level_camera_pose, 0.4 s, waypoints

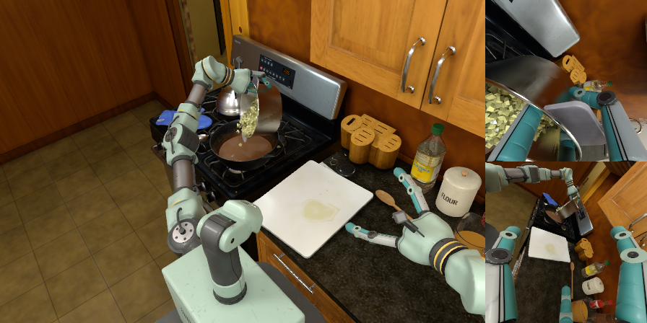R 235 596 509, -30 31 90, 93 -13 35, 142, tips 0 -82 147, 71 41 147, -71 41 147. L 21 721 1239, 83 52 21, 50 -85 13, 0, tips 0 13 145, 5 0 147, -4 -1 147. Camera 1061, -6 65 76, 100 9 0
R559649377470531590593487535142t500500500i500500500m500500500 L505680560583552521550415513000t500500500i500500500m500500500

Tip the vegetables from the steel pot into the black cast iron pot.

R559649377470530590593487535142 L498677564589531533529405511038t500476484i465517467m535518466
